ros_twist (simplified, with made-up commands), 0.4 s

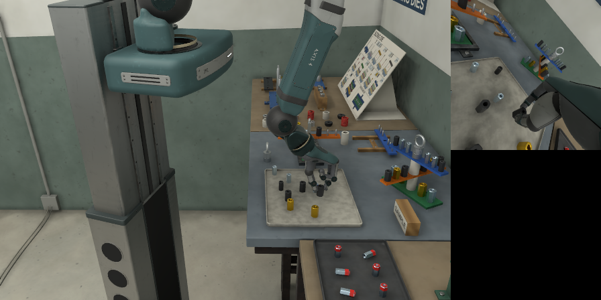R 378 173 57, 3 -4 -100, 86 51 0, 4, tips 15 32 124, 16 59 126, 7 43 68. Base. Camera 507 -787 662, -34 82 -46, 93 36 -4

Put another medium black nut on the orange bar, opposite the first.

twist: {linear: {x: -0.078, y: 0.180, z: 0.097}, angular: {x: 0.00, y: 0.00, z: 0.51}}
gripper: {position: 0.000}
thumb: {thumb_x: 0.000, thumb_y: 0.000, thumb_z: 0.000}
index: {index_x: 0.000, index_y: 0.000, index_z: 0.000}
middle: {middle_x: 0.000, middle_y: 0.000, middle_z: -0.008}
cmd_vel: {linear: {x: 0.000, y: 0.000}, angular: {z: 0.000}}
